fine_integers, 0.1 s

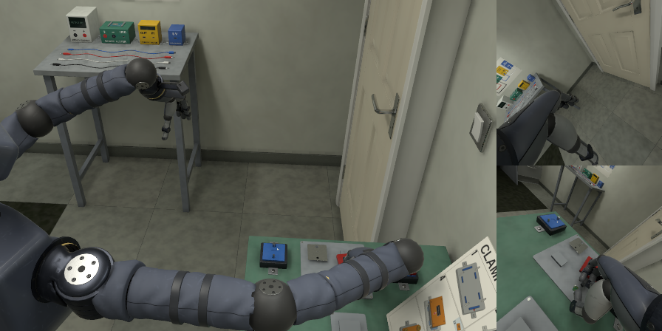R 444 -648 24, -8 9 -99, 79 62 -1, 9, tips 18 30 106, 18 65 107, 6 43 74, -10 40 66, -22 39 60. L 604 -89 242, 0 0 -100, -100 0 0, 96, tips 15 12 123, 21 -106 124, 4 -106 125, -13 -107 122, -28 -104 102. Base. Camera -346 -717 916, 74 32 -59, 40 -92 0
44403,-64820,2436,-13241,-27287,-670,934,1772,2982,10607,1753,6483,10747,633,4349,7438,-999,3981,6613,-2167,3896,5975,60430,-8869,24212,22187,-22223,-43,9600,1510,1200,12309,2107,-10567,12423,400,-10621,12529,-1252,-10688,12155,-2813,-10439,10221,0,0,0

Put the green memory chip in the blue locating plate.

44550,-64806,2203,-13120,-27340,-666,955,1775,2957,10617,1736,6495,10740,628,4354,7467,-1001,3984,6622,-2145,3897,5985,60441,-8885,24194,22187,-22223,-43,9600,1510,1198,12309,2107,-10567,12423,400,-10621,12529,-1252,-10688,12155,-2813,-10439,10221,2,-1,0
